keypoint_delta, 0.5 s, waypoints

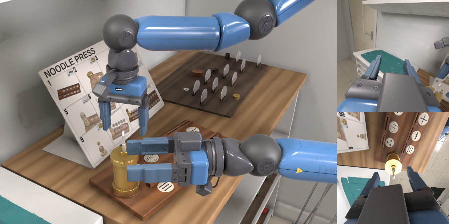R -94 471 742, -1 100 0, 97 0 -23, 79. L -54 401 524, -100 0 -8, -8 0 100, 63. Base. Camera 670, 1 50 86, 100 -1 0

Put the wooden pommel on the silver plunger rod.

R556528670499498485495501523 L500500501 B500500500
